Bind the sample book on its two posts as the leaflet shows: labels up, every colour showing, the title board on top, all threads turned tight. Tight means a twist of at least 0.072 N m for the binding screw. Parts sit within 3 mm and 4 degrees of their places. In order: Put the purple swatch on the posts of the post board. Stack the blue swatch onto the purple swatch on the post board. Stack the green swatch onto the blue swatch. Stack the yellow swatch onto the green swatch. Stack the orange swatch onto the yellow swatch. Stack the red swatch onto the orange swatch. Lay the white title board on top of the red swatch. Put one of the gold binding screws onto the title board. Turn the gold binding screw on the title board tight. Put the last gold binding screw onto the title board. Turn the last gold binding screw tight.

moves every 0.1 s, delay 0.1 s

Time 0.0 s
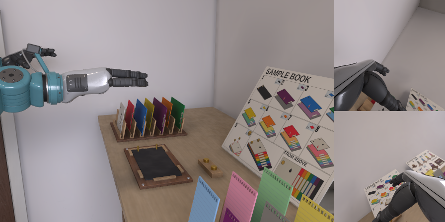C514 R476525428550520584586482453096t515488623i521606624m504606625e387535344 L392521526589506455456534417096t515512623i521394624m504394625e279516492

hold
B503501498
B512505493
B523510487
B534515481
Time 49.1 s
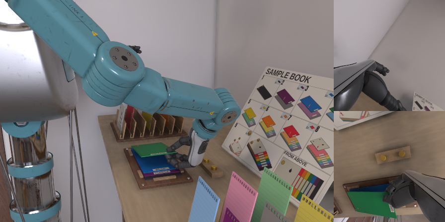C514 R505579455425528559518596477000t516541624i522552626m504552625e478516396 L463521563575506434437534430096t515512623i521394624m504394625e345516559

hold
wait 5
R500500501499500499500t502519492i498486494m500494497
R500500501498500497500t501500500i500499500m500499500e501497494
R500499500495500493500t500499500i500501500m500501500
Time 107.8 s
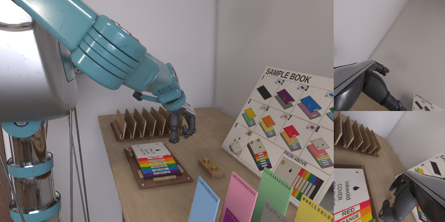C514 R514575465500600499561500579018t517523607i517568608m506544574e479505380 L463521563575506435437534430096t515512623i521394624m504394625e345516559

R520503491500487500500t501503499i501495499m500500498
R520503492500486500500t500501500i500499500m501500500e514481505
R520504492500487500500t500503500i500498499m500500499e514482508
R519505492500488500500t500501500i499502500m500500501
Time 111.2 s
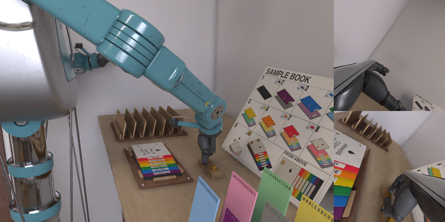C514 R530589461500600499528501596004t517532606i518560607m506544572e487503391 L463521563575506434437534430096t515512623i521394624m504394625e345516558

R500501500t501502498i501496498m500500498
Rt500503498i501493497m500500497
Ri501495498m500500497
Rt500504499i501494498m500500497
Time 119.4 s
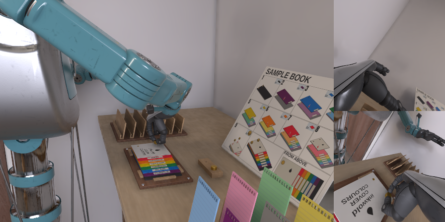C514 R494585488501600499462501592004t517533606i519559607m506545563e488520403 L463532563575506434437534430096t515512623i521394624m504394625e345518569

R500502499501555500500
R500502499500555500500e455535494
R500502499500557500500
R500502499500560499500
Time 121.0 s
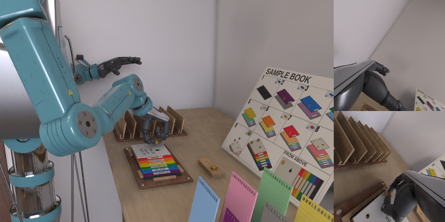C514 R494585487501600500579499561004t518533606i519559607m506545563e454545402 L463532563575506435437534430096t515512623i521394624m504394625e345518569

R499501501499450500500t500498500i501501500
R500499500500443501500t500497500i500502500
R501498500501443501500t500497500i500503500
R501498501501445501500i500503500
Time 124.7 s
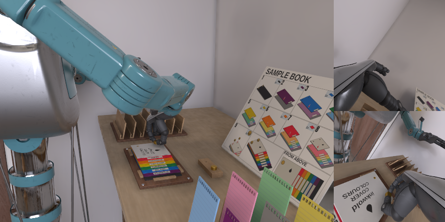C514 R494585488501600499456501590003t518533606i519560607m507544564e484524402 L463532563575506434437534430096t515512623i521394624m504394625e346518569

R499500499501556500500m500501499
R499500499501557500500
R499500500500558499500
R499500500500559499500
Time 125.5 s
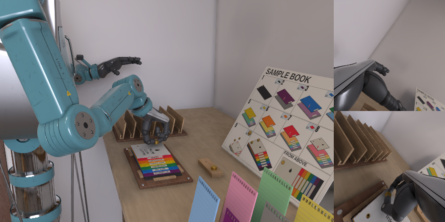C514 R494585487500600500582500557004t518533606i519559608m507545563e453546403 L463532563575506435437534430096t515512623i521394624m504394625e345518569

Rt500506498
R500500500500496500500t500503499i500497499
R500500500500490500500t500499500i500501500
R500500501500474500500
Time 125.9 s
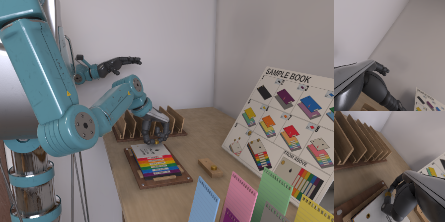C514 R494585487500600500581500558004t518533606i519559608m507545563e453546403 L463532563575506435437534430096t515512623i521394624m504394625e345518569

R500499501500454500500t500498500i500502500
R500498501500444500500t500497500i500502500
R501497500500443500500t500497500i500503500
R501498500500444501500e542468505
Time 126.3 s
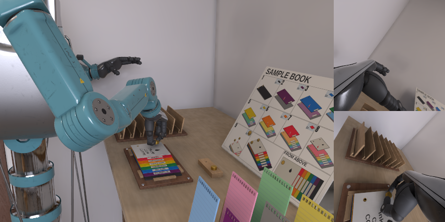C514 R493585487501600499537500593007t518531606i519562608m507545563e467537395 L463532563575506435437534430096t515512623i521394624m504394625e345518569

R501499501500444501500m500499505
R499499502501443501500i499501500m500499507
R499499501501441501500t499500500m500498507
R498499501500439501500m500500506
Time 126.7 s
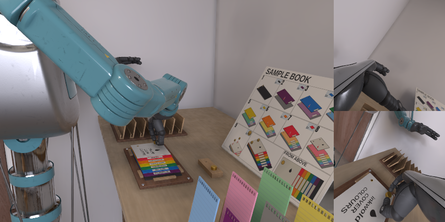C514 R494585487501600499457501590010t518529606i519564608m507544567e482526402 L463532563575506435437534430096t515512623i521394624m504394625e345518569

R498499502500438501500m500500505
R498499501499438501500
R498499500499438500500
R498499500499438500500
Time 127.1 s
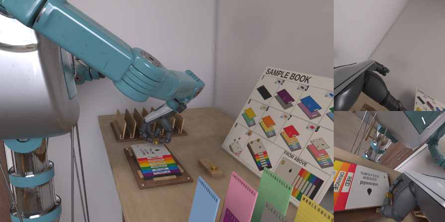C514 R493585488500600501403500524010t517529606i518565608m507543573e488519425 L463532563575506435437534430096t515512623i521394624m504394625e345518569

R498500500499439500500e493479553
R499501499499439499500
R501501498499438499500
R500501499499448500500
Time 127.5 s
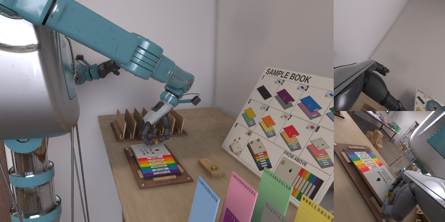C514 R493585488500600501421500439010t517529606i518565608m507543574e485512446 L463532563575506435437534430096t515512623i521394624m504394625e345518569

R499500500499471500500
hold
R500500500
hold
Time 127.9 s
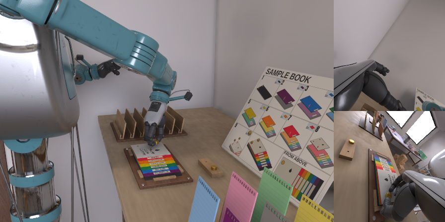C514 R493585487499600500458500409010t517529606i518565608m507543574e483511450 L463532563575506435437534430096t515512623i521394624m504394625e345518569

Rt500504500i500495500
Rt500505500
R500500500500501500500i500495500
R500500500500503500500t500499500i500500499
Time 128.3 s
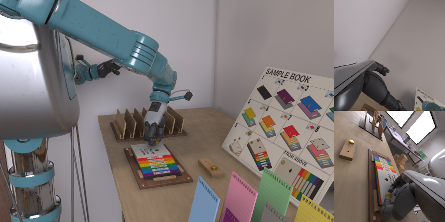C514 R493585487500600500458500409005t517531606i518561608m507543574e483511450 L463532563575506435437534430096t515512623i521394624m504394625e345518569

R500500500500506500500t500501499i500498499m500500499
R499500500500509500500t501504498i501496498m500500497
R500501500500519500500t501506497i501494497
R500501500500538500500m500500497
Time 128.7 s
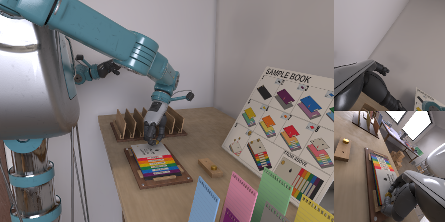C514 R493585487500600500448500415004t518532606i518559607m507543572e483511450 L463532563575506435437534430096t515512623i521394624m504394625e345518569

R500500500500553500500t501507497i501493497m500500497
R501500500500559500500m500500497
R501501500500560500500m500500497e512512454
R501501500500561500500m500500497
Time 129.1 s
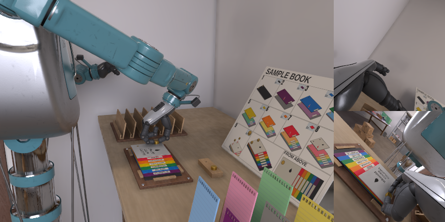C514 R493585488500600500403500474003t518533606i518559607m507543568e486514442 L463532563575506435437534430096t515512623i521394624m504394625e345518569

R501501500500561500500
R501501500501561500500m500500497
R502501499501560500500e492515438
R502501499501559500500
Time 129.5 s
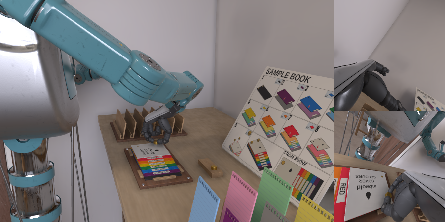C514 R493585488500600500419500559003t518533606i518559607m507543565e487521418 L463532563575506434437534430096t515512623i521394624m504394625e345518569

R501501499501558500500t500506497m500501498e480515453
R499501499501556500500e465527464
R499501499501555500500e458533477
R500501499500556500500
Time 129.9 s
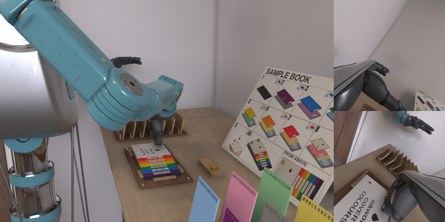C514 R494585488500600500489500599004t517533606i518559607m507544563e479528398 L463532563575506434437534430096t515512623i521394624m504394625e345518569

R500501499500557499500
R500501499500559499500
R500500499500558499500
R500500498500539499500
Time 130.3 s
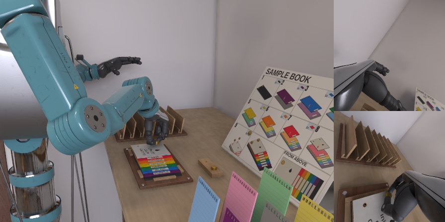C514 R494585487499600500566501575004t518533606i518559607m507544563e460542398 L463532563575506435437534430096t515512623i521394624m504394625e345518569

R500500499500516499500
hold
hold
R500500500500494499500t500505497i501494497m500501500
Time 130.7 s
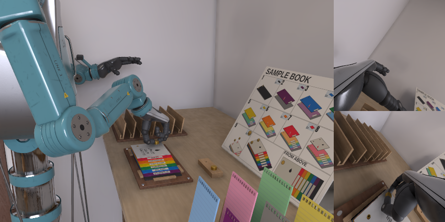C514 R494585487500600500583500556004t518533606i518559608m507544563e451547404 L463532563575506435437534430096t515512623i521394624m504394625e345518569

R500500500500486500500t500502499i500498499m500501500
R500500500500467500500t500499500i500501500m500499500
R500499501500449500500t500498500m500499500
R500498501500442500500t500497501i500502500
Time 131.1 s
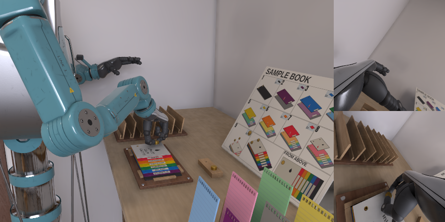C514 R494585487501600500559500581005t518533606i518560608m507544563e456544400 L463532563575506435437534430096t515512623i521394624m504394625e345518569

R501497501500441501500t500497500i500502500e549466495
R500498501500442501500i500503500
R500498501501443501500
R500499501501442501500i500502500m500499505
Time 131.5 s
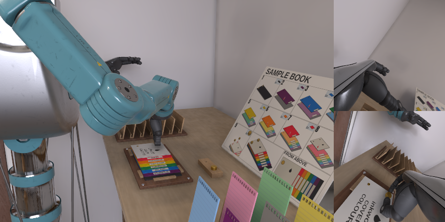C514 R494585487501600499479501598009t518529606i518563608m507544563e476531397 L463532563575506435437534430096t515512623i521394624m504394625e345518569

R499499502501440501500m500499507
R498499502500439501500m500499507
R498499501500438501500m500500506
R498499501500438500500m499501505
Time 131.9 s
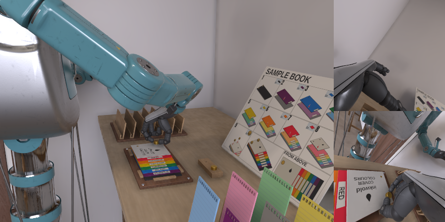C514 R494585488500600500412500547009t518529606i518564608m507543570e486523414 L463532563575506435437534430096t515512623i521394624m504394625e345518569

R498499501499438500500
R498499500499438500500e495477558
R499500500499438499500m500500501
R500501499499438499500
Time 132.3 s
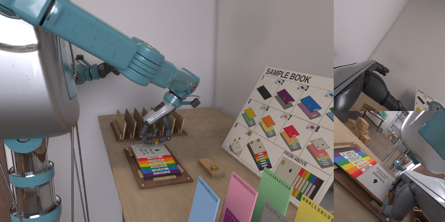C514 R493585488499600501408500460010t518529606i518565608m506544574e486515439 L463532563575506435437534430096t515512623i521394624m504394625e345518569

R499501499499439499500
R499500499499456500500
R500500500499480500500
hold
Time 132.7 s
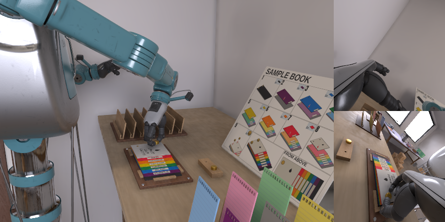C514 R493585487499600500457500410010t518529606i518565608m506543574e483512449 L463532563575506435437534430096t515512623i521394624m504394625e345518569

hold
R499500501t500501500i500499500
R499500501500501500500t500505500i500495500
R499500500500503500500
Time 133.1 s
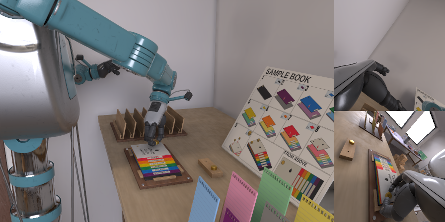C514 R493585487500600500458500409009t518530606i518564608m506543574e483511450 L463532563575506435437534430096t515512623i521394624m504394625e345518569

R500500500500504500500i500495500
R500500500500508500500t500499499i500499499
R500500500500515500500t500501498i501498498m500500499
R500501500500532500500t500504498i501495497m500500497
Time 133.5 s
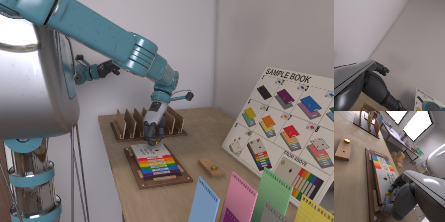C514 R493585488500600500449500414005t518532606i518560608m506543574e482512450 L463532563575506435437534430096t515512623i521394624m504394625e345518569

R500501501500550500500t500506497i501494497e507504483
R501501501500558500500t501505498m500500497e514502470
R501500500500560500500t501507498i501494498m500500497
R501500500501560500500m500500497
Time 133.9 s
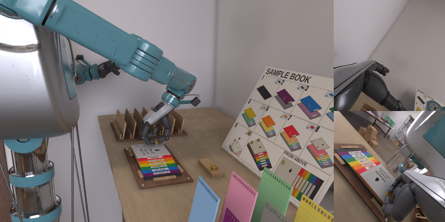C514 R493585488500600500405500468003t518533606i518559607m506543571e485513444 L463532563575506435437534430096t515512623i521394624m504394625e345518569

R501501500501560500500m500500497
R501501500501560500500m500500497
R501501499500560500500
R501501499501560500500t501506497m500500497
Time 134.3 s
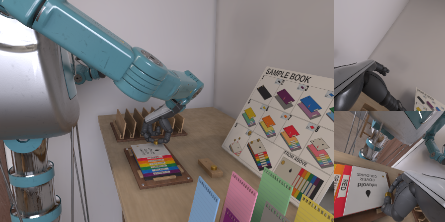C514 R493585488501600500415501553003t518533606i519559608m506544567e488520420 L463532563575506434437534430096t515512623i521394624m504394625e345518569

R500501499501558500500
R499501499501556500500e473521460
R499501499501555500500m500501498e465527471
R499501499501556500500
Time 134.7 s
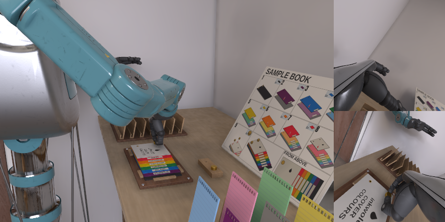C514 R494585488500600499483501599003t518533606i519559608m506544565e481527399 L463532563575506434437534430096t515512623i521394624m504394625e345518569

R499501500501557500500
R498501500501558499500
R499501500500559499500
R499500500500545499500
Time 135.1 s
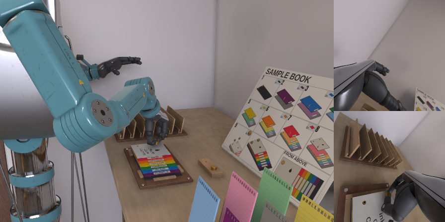C514 R494585487499600500562500579004t518533606i519559608m506545563e464539396 L463532563575506434437534430096t515512623i521394624m504394625e345518569

R499500500500522499500
hold
hold
hold
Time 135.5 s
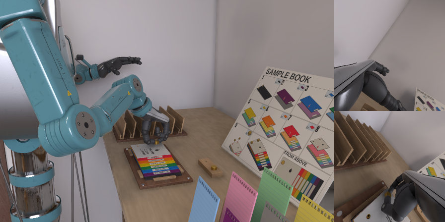C514 R494585487500600501583500556004t518533606i519559608m506545563e453546403 L463532563575506435437534430096t515512623i521394624m504394625e345518569

R500500500499494500500t500503499i500497499
R500500500500486500500t500499500i500499500
R500500501500467500500i500501500
R500500501500449500500t500498500i500502500
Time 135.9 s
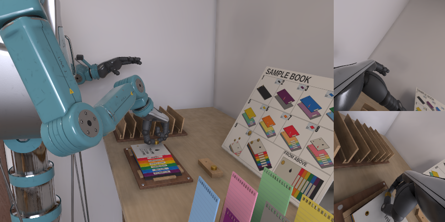C514 R494585487500600500573500568004t518533606i518560608m506545563e455545401 L463532563575506435437534430096t515512623i521394624m504394625e345518569

R500499500500443500500t500497500i500503500
R501497500500444500500t500496500i500503499
R500497501500444501500t500498500i500503499
R500498501501444501500m500500501e531477523
